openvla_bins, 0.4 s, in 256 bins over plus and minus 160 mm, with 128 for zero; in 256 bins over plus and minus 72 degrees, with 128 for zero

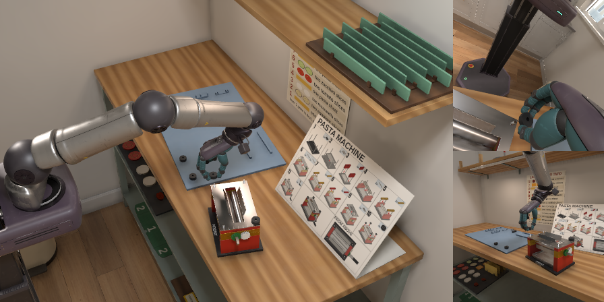R -40 72 1650, 2 76 64, -100 6 -4, 17, tips 15 30 124, 24 62 125, 6 62 126, -10 43 56, -22 42 51. Base. Camera 1290, -1 -76 -65

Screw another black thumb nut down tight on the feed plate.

129 132 129 128 126 126 6 127 124 130 128 130 129 128 130 128 128 128 128 128 128 128 128 128 128
